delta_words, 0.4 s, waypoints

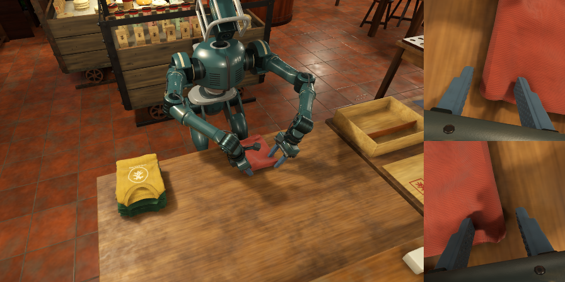R 134 862 750, 40 89 21, 31 8 -95, 51. L 255 862 794, -44 90 -7, -32 -8 94, 51. Base. Camera 1691, -1 68 73, 100 2 0

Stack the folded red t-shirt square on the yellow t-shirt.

R down 7 near 1 tipaway 0 L down 6 near 1 tipaway 0
